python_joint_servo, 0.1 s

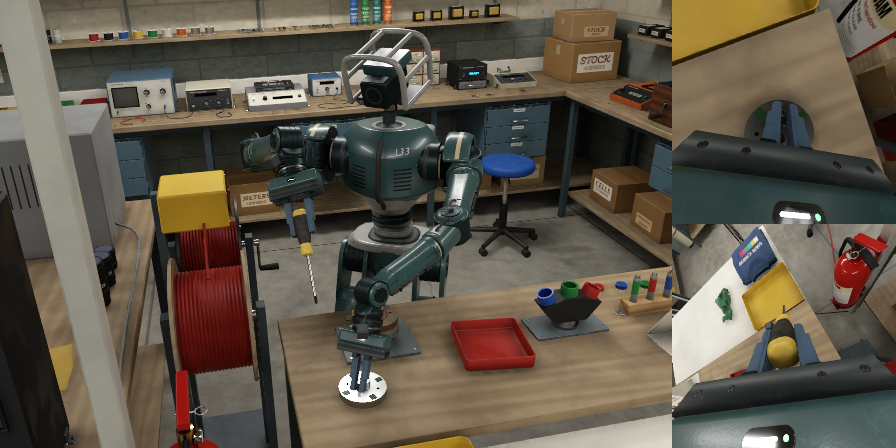R joints 106 13 -77 56 -96 71 -144, 673 -25 401, 57 36 -74, 24 -93 -27, 29. L joints 80 6 -96 37 -105 54 33, 710 101 49, 45 -3 -89, -8 -100 -1, 10. Torso joints 459. Base. Camera 1789 441 962, -86 -30 -42, -32 95 -3
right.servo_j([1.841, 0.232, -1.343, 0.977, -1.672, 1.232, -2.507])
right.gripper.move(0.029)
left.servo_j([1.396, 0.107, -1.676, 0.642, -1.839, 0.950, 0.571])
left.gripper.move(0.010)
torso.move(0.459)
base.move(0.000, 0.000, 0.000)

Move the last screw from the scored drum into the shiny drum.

right.servo_j([1.842, 0.233, -1.343, 0.978, -1.673, 1.232, -2.506])
right.gripper.move(0.000)
left.servo_j([1.392, 0.104, -1.676, 0.636, -1.838, 0.946, 0.568])
left.gripper.move(0.000)
